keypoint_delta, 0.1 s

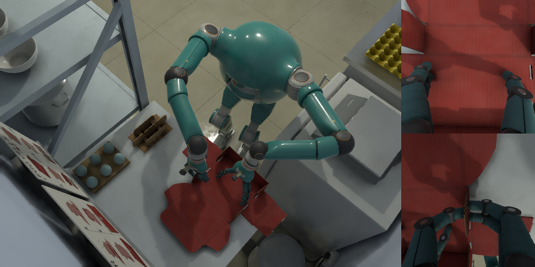R 34 1343 482, 3 99 -14, -68 12 72, 0, tips 0 -8 128, 12 7 130, -12 7 130. L 175 1356 434, -34 87 -35, -67 3 74, 126, tips 0 74 145, 12 -74 147, -12 -75 146. Base. Camera 1376, 3 89 45, 100 -4 0

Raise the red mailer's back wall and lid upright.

R524498518469492469469493469t500517488i500484489m500483489 L498509501513506491500499505t500496501i500500500m500505502 B500500500
